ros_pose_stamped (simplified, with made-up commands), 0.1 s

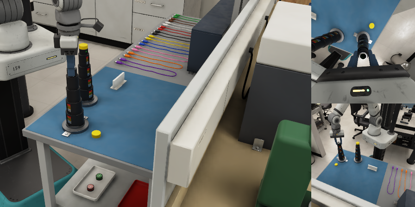R 535 -34 218, 0 0 -100, 79 -62 0, 30. Base. Camera 1400 -607 732, -56 64 -52, 72 69 6
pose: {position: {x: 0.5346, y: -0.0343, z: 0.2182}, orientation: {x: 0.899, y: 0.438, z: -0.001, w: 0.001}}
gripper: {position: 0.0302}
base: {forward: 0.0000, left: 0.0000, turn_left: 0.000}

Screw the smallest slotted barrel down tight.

pose: {position: {x: 0.5349, y: -0.0343, z: 0.2180}, orientation: {x: 0.982, y: 0.191, z: 0.000, w: 0.005}}
gripper: {position: 0.0191}
base: {forward: -0.0001, left: 0.0000, turn_left: 0.000}
